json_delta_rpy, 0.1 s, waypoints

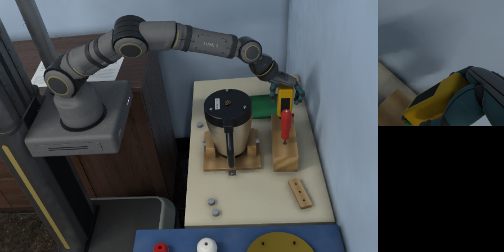R 687 17 172, 0 0 -100, 100 -5 0, 53, tips 13 6 105, 18 72 106, 3 72 105. Base. Camera 550 -928 952, -13 73 -67, 99 6 -13

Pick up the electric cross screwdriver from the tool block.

{"arm": {"position": {"x": -0.2, "y": 0.0, "z": -0.7}, "rotation": {"roll": 0.3, "pitch": -0.1, "yaw": 0.0}, "grip": 0.56, "thumb": {"thumb_x": 0.0, "thumb_y": 4.0, "thumb_z": 0.0}, "index": {"index_x": 0.0, "index_y": -4.0, "index_z": 0.0}, "middle": {"middle_x": 0.0, "middle_y": -5.0, "middle_z": 0.0}}, "base": {"forward": 0.1, "left": 0.4, "turn_left": 0.0}}
